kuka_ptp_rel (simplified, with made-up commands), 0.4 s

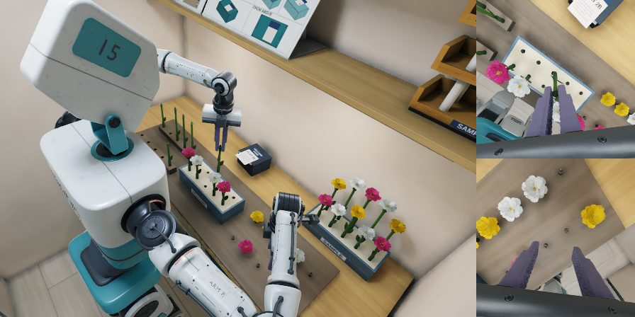R joints 109 89 -103 127 92 -94 85, 328 -389 130, 2 -2 -100, -74 -67 0, 58. L joints 122 9 -104 82 -57 87 -69, 436 -5 260, 0 0 -100, 67 -74 -1, 11. Torso joints 399. Base. Camera -104 -582 945, 55 49 -68, 72 -69 9

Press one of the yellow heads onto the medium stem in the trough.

R: PTP_REL {A1 -4.57, A2 8.13, A3 -1.10, A4 -9.63, A5 -3.82, A6 3.77, A7 -17.46}
L: PTP_REL {A1 -1.58, A2 -10.83, A3 1.27, A4 -10.01, A5 0.52, A6 0.62, A7 1.49}
L: GRIP(7.2)
